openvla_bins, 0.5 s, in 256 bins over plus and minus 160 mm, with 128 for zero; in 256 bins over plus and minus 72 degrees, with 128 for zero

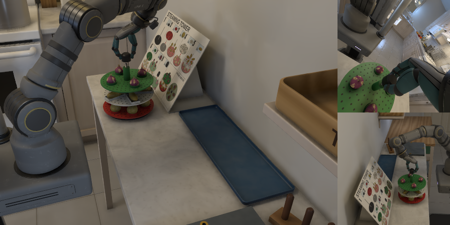R -148 -196 1123, -1 85 52, -100 4 -8, 24, tips 13 20 104, 17 56 105, 4 56 105. Base. Camera 639, 1 -85 -53

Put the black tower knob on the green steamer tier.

128 131 129 128 128 128 28 128 128 128 128 128 128 128 128 128 128 128 128
